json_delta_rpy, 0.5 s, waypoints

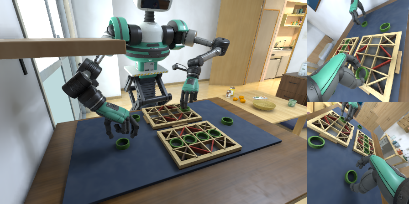R 565 -349 63, 1 2 -100, 34 94 2, 59, tips 15 10 124, 24 83 125, 7 84 125, -10 40 66, -22 39 60. L 457 9 63, -1 -1 -100, -67 74 0, 36, tips 15 -21 125, 24 -72 125, 6 -72 126, -10 -40 66, -21 -39 60. Base. Camera 1019 -441 384, -83 40 -40, 44 90 -1

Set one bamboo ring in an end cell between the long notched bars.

{"right": {"position": {"x": -0.1, "y": -0.2, "z": 0.2}, "grip": 0.62, "thumb": {"thumb_x": 0.0, "thumb_y": -0.2, "thumb_z": 0.0}, "middle": {"middle_x": 0.0, "middle_y": 0.1, "middle_z": 0.0}, "ring": {"ring_x": 0.0, "ring_y": 0.1, "ring_z": -0.2}, "little": {"little_x": 0.6, "little_y": -0.1, "little_z": 0.0}}, "left": {"position": {"x": 0.1, "y": 2.1, "z": 0.3}, "rotation": {"roll": 0.0, "pitch": -1.1, "yaw": 0.0}, "grip": 0.23, "thumb": {"thumb_x": 1.0, "thumb_y": -11.1, "thumb_z": -2.7}, "index": {"index_x": -1.0, "index_y": 6.4, "index_z": -1.0}, "middle": {"middle_x": 0.0, "middle_y": 6.7, "middle_z": -2.2}, "ring": {"ring_x": 0.0, "ring_y": -0.1, "ring_z": -2.8}, "little": {"little_x": 0.0, "little_y": 0.0, "little_z": -2.9}}, "base": {"forward": -0.1, "left": -0.1, "turn_left": 0.0}}
